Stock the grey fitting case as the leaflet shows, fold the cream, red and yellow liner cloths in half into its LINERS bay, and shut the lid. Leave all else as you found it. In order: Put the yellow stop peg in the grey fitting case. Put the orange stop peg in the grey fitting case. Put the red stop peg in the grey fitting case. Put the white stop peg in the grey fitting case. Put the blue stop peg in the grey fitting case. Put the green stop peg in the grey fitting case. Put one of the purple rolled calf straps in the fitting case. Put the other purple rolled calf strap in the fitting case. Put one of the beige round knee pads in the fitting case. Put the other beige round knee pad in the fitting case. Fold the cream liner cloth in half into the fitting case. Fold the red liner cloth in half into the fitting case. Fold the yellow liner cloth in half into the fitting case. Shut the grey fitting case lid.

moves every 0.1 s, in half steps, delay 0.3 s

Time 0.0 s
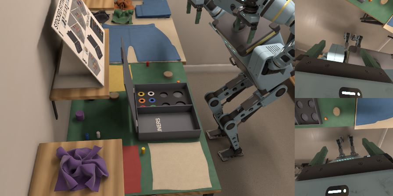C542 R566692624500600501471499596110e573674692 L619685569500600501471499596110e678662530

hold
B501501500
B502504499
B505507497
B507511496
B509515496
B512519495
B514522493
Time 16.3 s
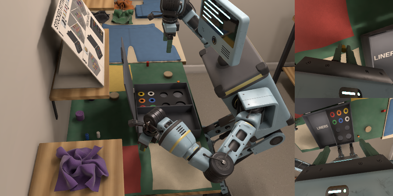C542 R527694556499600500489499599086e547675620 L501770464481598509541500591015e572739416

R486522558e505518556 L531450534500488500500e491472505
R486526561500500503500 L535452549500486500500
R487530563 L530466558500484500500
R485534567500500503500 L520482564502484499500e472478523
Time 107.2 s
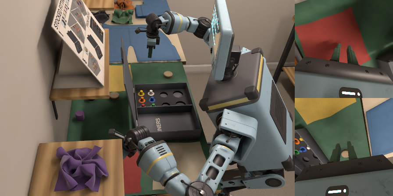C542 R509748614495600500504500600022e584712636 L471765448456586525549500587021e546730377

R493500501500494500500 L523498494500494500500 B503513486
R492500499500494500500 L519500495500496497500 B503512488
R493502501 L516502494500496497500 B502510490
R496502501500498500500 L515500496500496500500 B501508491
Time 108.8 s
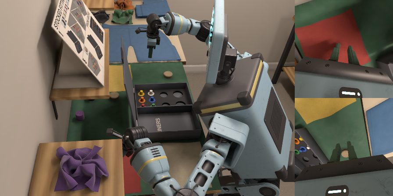C542 R510748613495600500504500600022e587712627 L468765449457587525550500587032e534730371

L441502536501506504500
L438502541501506504500
L439502548503506503500
L441502557503508503500e448494554
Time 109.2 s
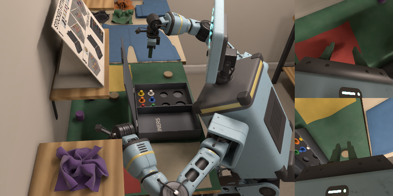C542 R510748613495600500504500600022e587712627 L456766456457586528553499585058e525730377

L443502563501508504500
L448498569
L453500575
L457498580500498500500
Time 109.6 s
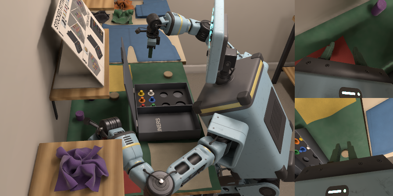C542 R510748613495600500504500600022e587712627 L442766467456584531558500582058e514730388

L464498582500496500500
L470498582e465490576
L476498580501498502500
L481498574501496502500
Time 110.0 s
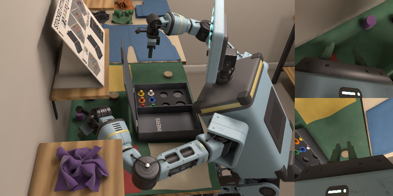C542 R510748614495600500504500600022e587712627 L432766484456584531558500581058e503730403

L485500567
L488502560500496500500
L491504555500496500500
L493504550500496500500
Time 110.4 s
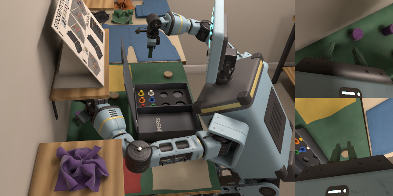C542 R510748614495600500504500600022e587712627 L427766501455584530556500583058e496729420

L495502544
L498502525
hold
hold
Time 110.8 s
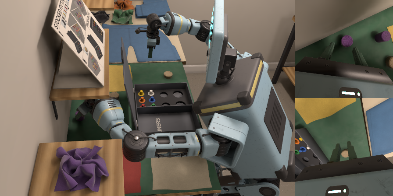C542 R510748614495600500504500600022e587712627 L425767513455584529554500584058e493729432

hold
hold
L495508504
L490518506
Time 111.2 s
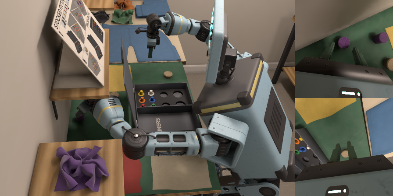C542 R510748613495600500504500600022e587712627 L425767514454584529554500584058e493729435

L486528509
L485530507e499508514
L488528507e501506510
L490520506
L494512502
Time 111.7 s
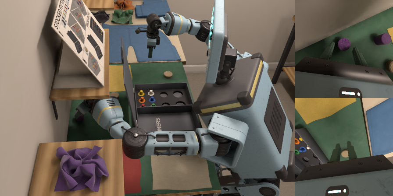C542 R510748614495600500504500600022e587712627 L423770516454584529554500584058e493731437

L498504501
hold
hold
hold
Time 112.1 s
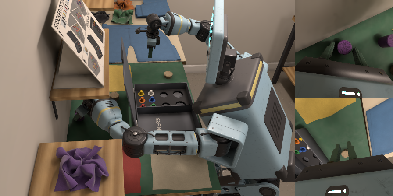C542 R510748614495600500504500600022e587712627 L420775517455584529554500584058e492732440

L500500500500500500495
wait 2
L500500500500500500495
hold
L500500500500500500495
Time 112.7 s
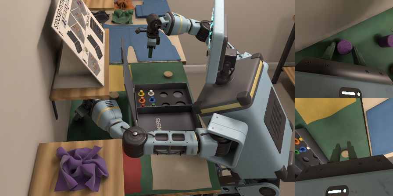C542 R510748614495600500504500600022e587712627 L421775517454584529554500584053e492732440

hold
L500500500500500500495
hold
hold
